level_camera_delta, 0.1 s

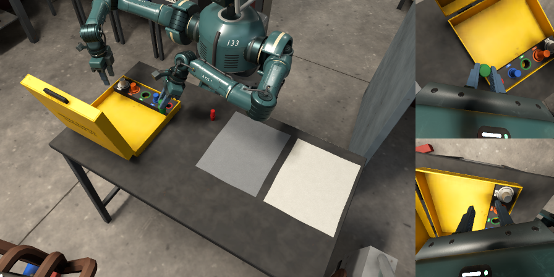R -400 922 1000, 8 100 -4, 15 3 99, 46. L -173 918 859, -48 87 -13, -26 1 97, 22. Base. Camera 1046, 0 80 60, 100 0 0

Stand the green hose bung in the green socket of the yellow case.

R500500500 L469500546500506500479 B500500500
